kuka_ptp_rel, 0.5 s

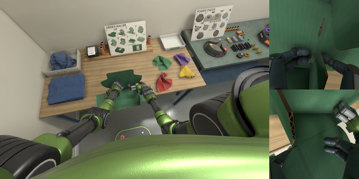R joints -7 -5 74 -7 -13 -79, 560 -78 893, 59 70 -40, -58 71 40, 47, tips 0 -33 130, 12 31 130, -12 31 131. L joints -25 21 42 -39 -86 -45, 505 114 800, 9 8 -99, -13 99 6, 23, tips 0 20 127, 12 -20 126, -12 -20 128. Torso joints 803. Base. Camera 89 -15 1787, 41 -9 -91, -21 -98 0

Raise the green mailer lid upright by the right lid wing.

R: PTP_REL {A1 0.12, A2 0.00, A3 0.04, A4 1.79, A5 0.02, A6 -1.62}
R: GRIP(45.2)
L: PTP_REL {A1 0.00, A2 -0.05, A3 0.10, A4 0.00, A5 -0.03, A6 -0.03}
L: GRIP(29.6)
